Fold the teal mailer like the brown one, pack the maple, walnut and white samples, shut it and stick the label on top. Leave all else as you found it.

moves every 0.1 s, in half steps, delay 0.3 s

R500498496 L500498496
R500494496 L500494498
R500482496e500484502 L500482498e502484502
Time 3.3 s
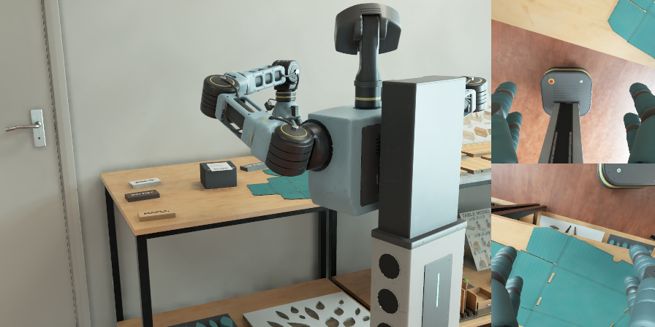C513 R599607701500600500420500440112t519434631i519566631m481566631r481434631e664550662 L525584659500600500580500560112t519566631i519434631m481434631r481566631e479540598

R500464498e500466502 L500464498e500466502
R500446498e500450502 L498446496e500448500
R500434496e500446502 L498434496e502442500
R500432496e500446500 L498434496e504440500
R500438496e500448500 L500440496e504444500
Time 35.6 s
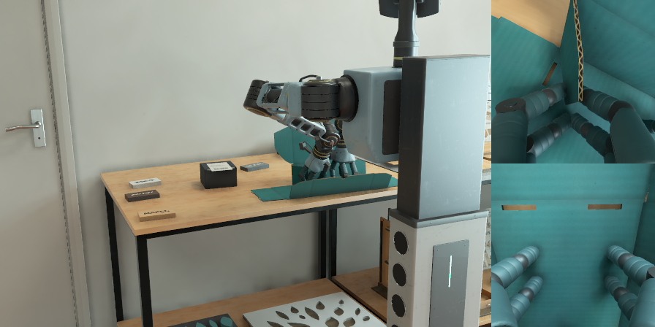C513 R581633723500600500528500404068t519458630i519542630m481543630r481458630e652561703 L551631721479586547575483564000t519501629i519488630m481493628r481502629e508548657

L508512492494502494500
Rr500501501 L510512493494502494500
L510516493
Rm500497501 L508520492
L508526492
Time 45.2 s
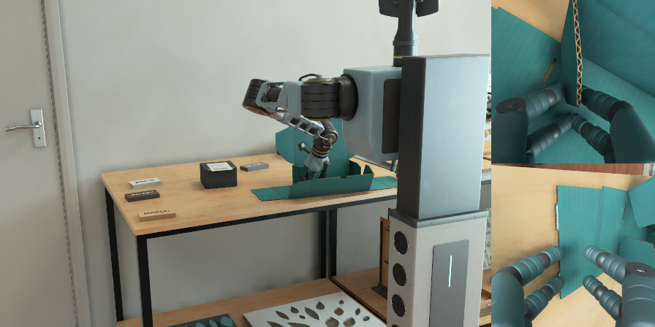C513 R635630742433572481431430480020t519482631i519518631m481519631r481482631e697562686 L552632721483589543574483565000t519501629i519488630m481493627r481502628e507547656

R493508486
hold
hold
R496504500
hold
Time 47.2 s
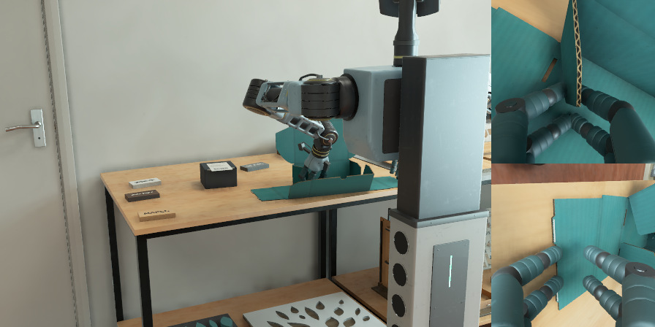C513 R634631738433572481431431480020t519482631i519518631m481519631r481481631e699562684 L552632721483589543574483565000t519501629i519488630m481493627r481502628e507547656

R486472497r500506499
R482466497t500504499r500507498
R476462495t500505499r500509498
R468460492t500505499
R460462490t500505499r500510498
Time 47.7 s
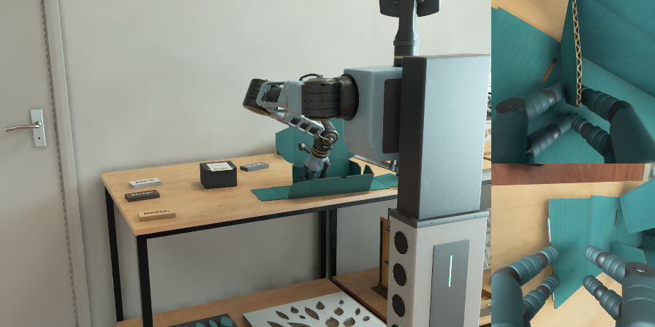C513 R633626738434573481430431480023t519479632i519518631m481519631r481477632e700560684 L552632721483589543574483565000t519501629i519488630m481493627r481502628e507547656

R452466489r500510498
R454474490498498500500r500509498
R496498500500502492500
R545526512503504482500r500503500
R563560517505504478500t500497501r500499501
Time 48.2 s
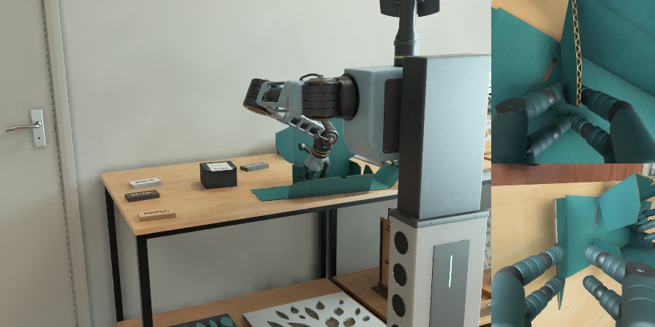C513 R628617737434573482430431480017t519485630i519518631m481519631r481484630e702557683 L552632721483589543574483565000t519501629i519488630m481493627r481502628e507547656

R555576515505502480500t500497501r500495502
R530564508503502486500r500494501
R514536505
Rt500499500
hold
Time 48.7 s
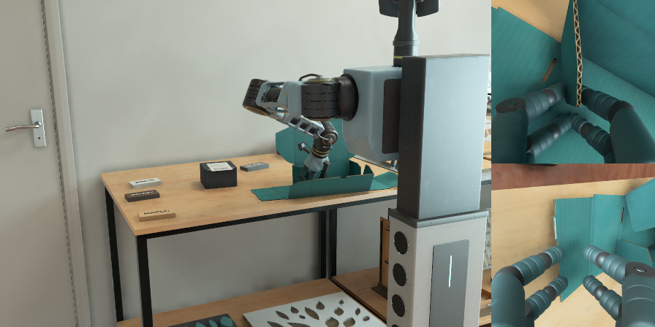C513 R636626738443581485422441480019t518483631i519518631m481519631r481485631e702558683 L552632721483589543574483565000t519501629i519488630m481493627r481502628e507547656

hold
hold
R492510500
R482518497e492502508
R464518490e489502509
R451504485t500494500i500506500m500505500r500494500
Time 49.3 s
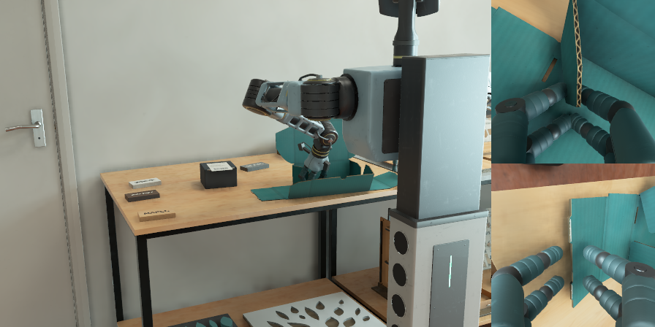C513 R637629739444582486421443480020t518482631i519518631m481519631r481482631e701559683 L552632721483589543574483565000t519501629i519488630m481493627r481502628e507547656

R451468475502500504500t500484500i500515500m500515500r500484500
R460428468501500510500
R462394452499502518500r500490500
R455376440497502524500r500495500
R434374424494504532500
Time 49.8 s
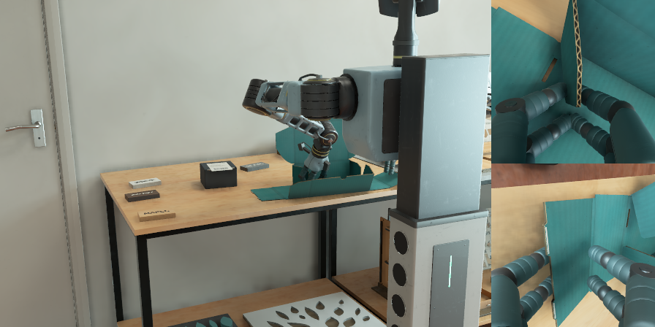C513 R629628735444581486421442480039t518472631i519527632m481527631r481473631e700559684 L552632721483589543574483565000t519501629i519488630m481493627r481502628e507547656

R412384413494504538500
R393408408492504542500t500501500
R382434412492502542500r500501500
R394464428490502540500t500502500e491510510
R417492450490502538500t500501500
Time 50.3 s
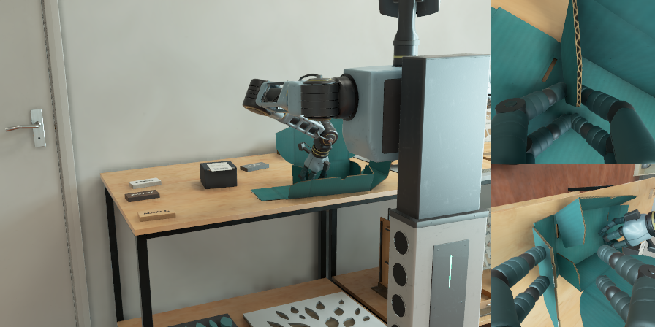C513 R615602721428569487434427483052t518465631i519533631m481533631r481465631e708552677 L552632721483589543574483565000t519501629i519488630m481493627r481502628e507547656

R461522476493500526500r500502500
R504550494497502512500
R532578504504510492500
R542594506507516480500
R528588499503516480500
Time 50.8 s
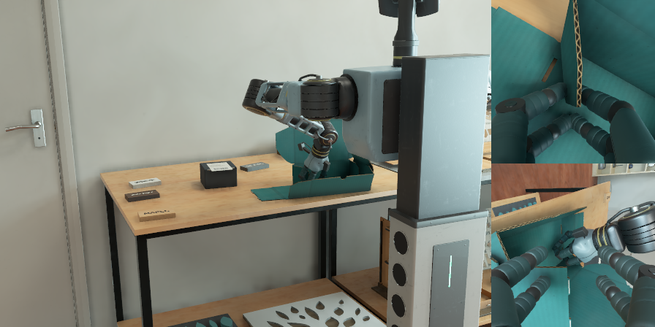C513 R597598709414548485453413488050t518467631i519533631m481533631r481467631e707554677 L552632721483589543574483565000t519501629i519488630m481493627r481502628e507547656

R510570493497514486500r500498501
R499556490492516492500m500486500r500489503
R493544488490524495500m500476501r500479505
R493538488492530498500m500467501r500470507
R495536488492534500500m500459500r500462508
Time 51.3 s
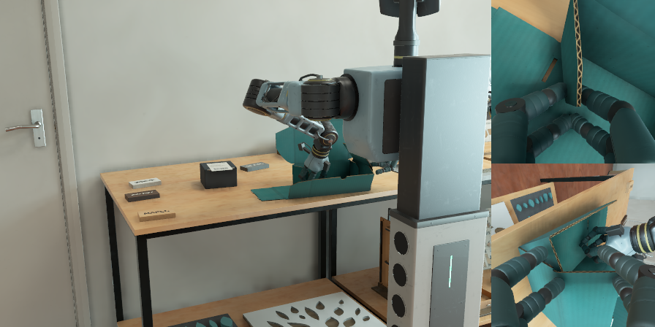C513 R603612709417556495445417489050t518467631i519533631m481556630r481486626e709555675 L552632720483589543574483565000t519501629i519488630m481493627r481502628e507548656

R495536488492534500500m500452499r500455508
R490516493496532502500t500502500i500499500m500487499r500487502
R492510492500530500500m500496500r500504499
R492510494504528500500m500499500r500508499
R490508495508528500500m500500501r500509499
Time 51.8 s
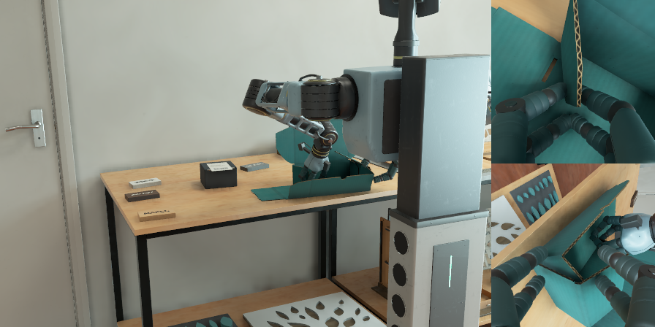C513 R601618707418556512444417503050t518467631i519533631m481532631r481456632e710555673 L552632720483589543574483565000t519501629i519488630m481493627r481502628e507548656

R490508499510528499500t500503500i500495499m500495500r500501500
R492506502510530499500t500506499i500490498m500489499r500504500
R492506506510530499500
R491504516516522501500
R492502532524508501500i500498500
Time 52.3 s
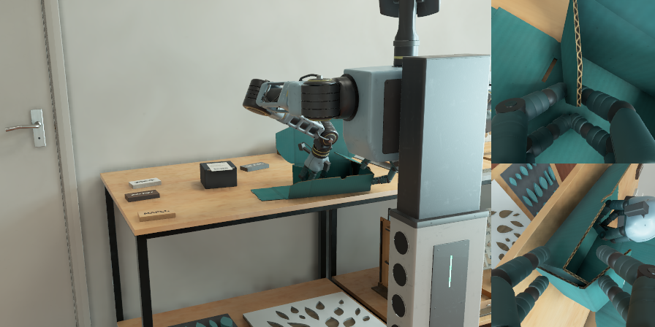C513 R600619705423555534446417511041t518471631i519529631m481536631r481464631e711561669 L552632720483589543574483565000t519501629i519488630m481493627r481502628e507548656

R494500538530496502500
R498496534534488500500
R501506522530486498500
R503518514524488493500
R501524510515486479500
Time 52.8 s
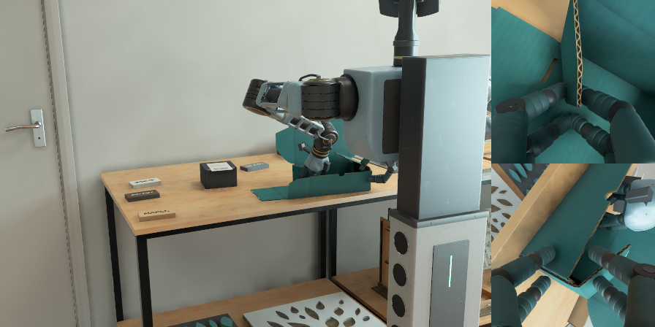C513 R599619709425547546448415502033t519474630i519523630m481529630r481466631e710567668 L552632720483589543574483565000t519501629i519488630m481493626r481502628e507548656

R499520510508484462500
R497514510502484462500
R500510508501490472500
hold
hold
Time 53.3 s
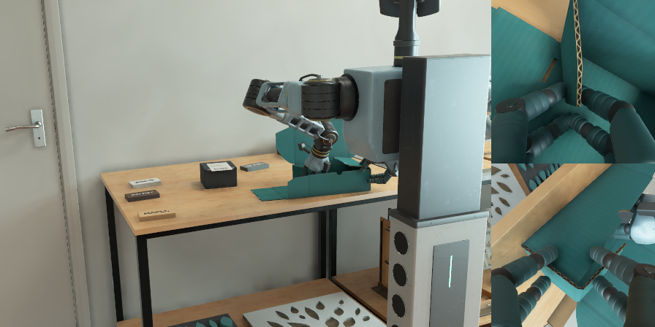C513 R599621710425550543439422485031t519477629i519525630m481529630r481467631e709566669 L552632720483589543574483565000t519501629i519488630m481493626r481502628e507548656

hold
hold
R497504510501498480500
R493502510502496462500
R491500510505494448500
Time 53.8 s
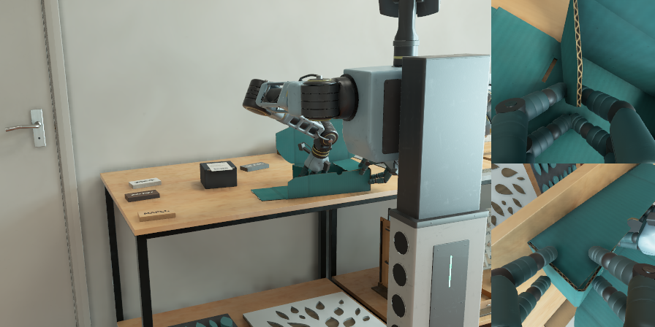C513 R599621710428556541433428482031t519477630i519524630m481529630r481467631e708564672 L552632720483589543574483565000t519501629i519488630m481493626r481502628e507548656

R489500509505492440500
R489504511504492428500
R489508511502492416500t500502500i500496500m500494500r500506499e389522586
R493514512495492412500t500505500i500494500m500492500
R493520510486494417500i500494499m500492499r500506499
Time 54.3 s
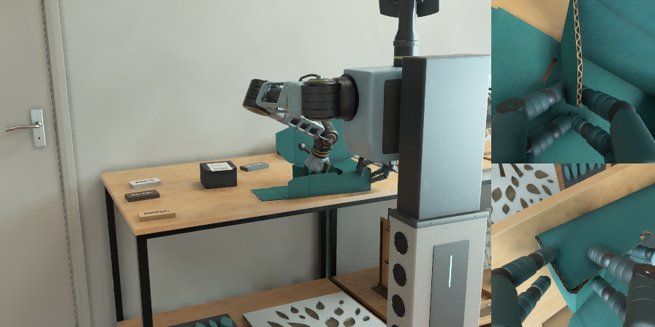C513 R598621710446574540416450479031t519476630i519523630m481527630r481467631e703565679 L552632720483589543574482565000t519501629i519488630m481493626r481502628e507548656

R495526510475496435500t500505499i500494499m500493499r500505499
R497530510466498452500t500504499i500495499m500494499r500505499
R501530510462500468500t500504500i500496500m500495500
R506526508461502480500i500496500m500495500r500505500
R506522506463502488500t500504500i500495499m500493499r500506499
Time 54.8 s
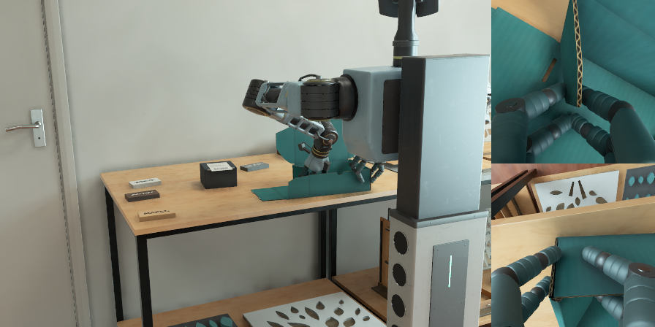C513 R597626711494596527403501475017t519482629i519516629m481519629r481473630e677569695 L552632721484589543574482565000t519501629i519488630m481493626r481502628e507548656

R508516504468502494500t500505499i500494498m500492498r500508498
R510512505478502501500t500506499i500493498m500491498r500510498
R510508505t500506499i500492498m500491498r500510498
R510504505496500506500t500506498i500492497m500491497r500511497
R506502502498500504500t500506498i500492498m500490497r500512497
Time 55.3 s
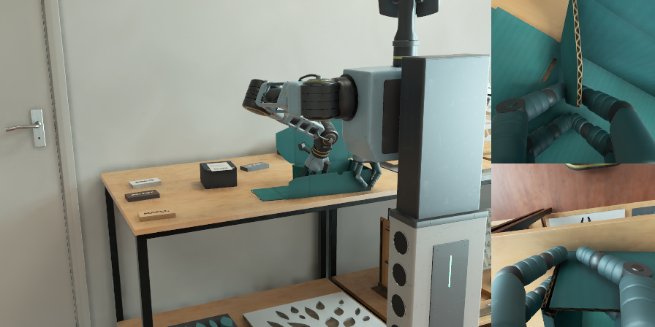C513 R598630712503600502403504475004t519489629i519509627m481512628r481478629e671570697 L552632721484589543574482565000t519501629i519488630m481493626r481502628e507548656

R502502502t500506498i500491497m500490496r500512497
Rt500506497i500490496m500489495r500512496
Rt500503499i500495498m500495498r500506498 L500500502
Rt500497501i500504502m500504502r500497501
R500500500i500505502
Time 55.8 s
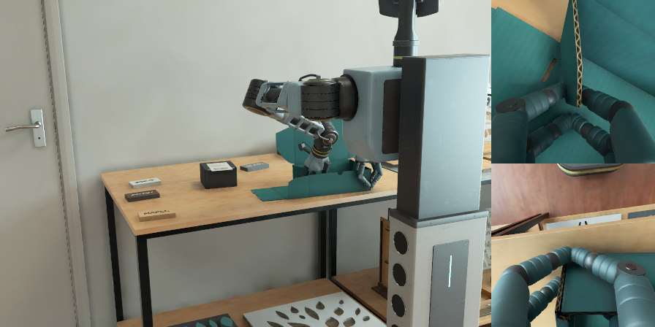C513 R599631712501600500403501475000t519493628i519505627m481506627r481484629e673570696 L552632721483589543574483565000t519501629i519488630m481493626r481502628e507548656

Rt500498501i500504502m500504502
Ri500502501
Rt500502500i500498499m500497499r500503499 L500504496
Rt500511496i500485493m500484493r500517494
R502502500t500516492i500477487m500476487r500525489 L502512496
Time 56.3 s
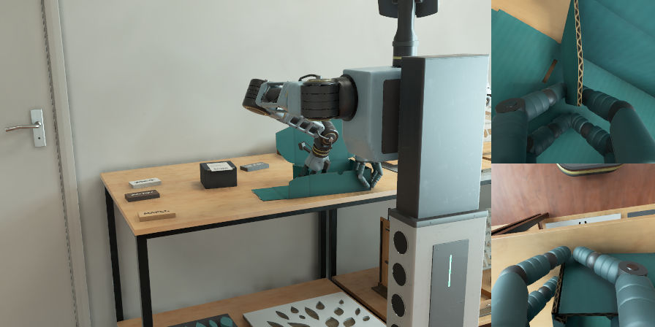C513 R599631712501600500403501475002t519490629i519508629m481510629r481481630e674570696 L552631721483589543574483565000t519501629i519488630m481493628r481502629e507547656

R502500500500500504500m500478487r500525489 L502524492500500498500
R504500500500500506500t500509496i500487493m500488494r500516494 L504530492
R506498502497500510500t499502499i500496498m500497499r500506498 L504530492
R508498502497500510500t499496502i500504502m500504502r500499501
R508500502497500512500m500503501
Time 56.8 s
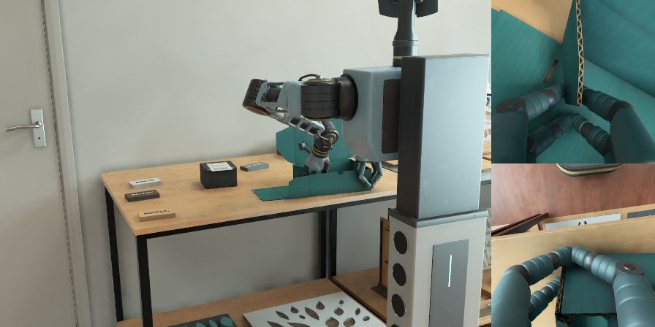C513 R600631712500600500403500475000t519494628i519504628m481504627r481484629e674570696 L552631721483588544574482565000t519501629i519488630m481493627r481503629e507547656

R506500502497500512500i500503501
R504500502495500512500t500507497i500490495m500488495r500511496
R504500502495500512500t500516491i500478486m500476486r500523488
R504500502497500512500t500518489i500474483m500472482r500527485
R504500502497500512500t500511494i500484490m500480488r500518491
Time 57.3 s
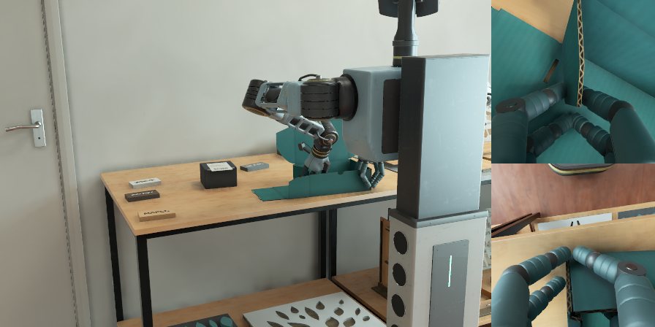C513 R601631712492600499404492475001t518491630i519508629m481510630r481484630e678570694 L552631721483588544574482565000t519501629i519488630m481494627r481503629e507548656

R504498502497500510500t500504498i500493496m500489494r500508497
R504496502497500510500t500497501i500503501m500498499r500498501
R504492504497500512500t500495501i500505502m500501500r500495501
R502488504497500510500t500496501i500505502m500499500r500496501
R502486502t500502499i500498499m500493497r500503499
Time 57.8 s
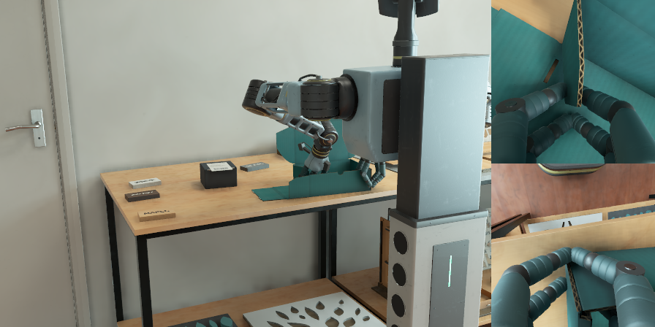C513 R601631712484599496405483475000t518493628i519505627m481508629r481487629e682570693 L552631721483588544574482565000t519501629i519488630m481494627r481503629e507548656

R502488502t500512495i500484491m500480490r500517493
Rt500520489i500473482m500470480r500528485
Rt500514493i500479487m500474484r500521489
R502502502t500507497i500489494m500483491r500512495
R502506502t501500500i500498499m500492496r500502499
